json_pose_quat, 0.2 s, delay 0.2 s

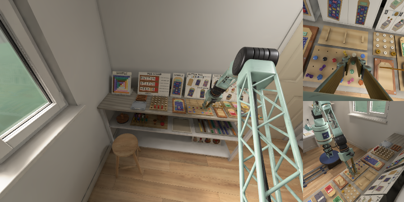R 1100 -216 47, 39 0 -92, 0 -100 0, 25. Base. Camera 67 222 821, 80 11 -59, 14 -99 0
{"arm": {"position": [1.100, -0.216, 0.047], "rotation": [0.001, 0.980, 0.000, 0.199], "gripper": 0.025}, "base": [0.000, 0.000, 0.000]}

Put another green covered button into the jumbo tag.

{"arm": {"position": [1.100, -0.216, 0.045], "gripper": 0.014}}
